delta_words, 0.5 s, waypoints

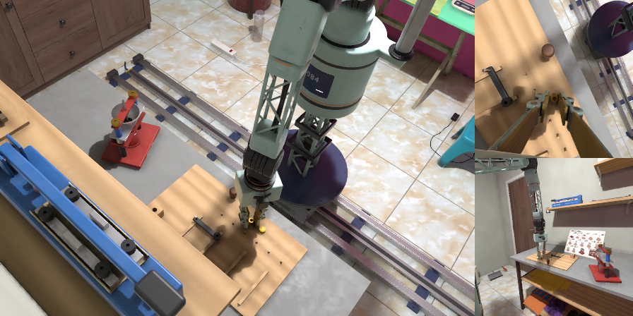R 131 1221 656, 0 100 0, 96 0 26, 27. Camera 1262, 6 80 59, 100 -7 0

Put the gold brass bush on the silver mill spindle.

R left 1 up 11 close 19
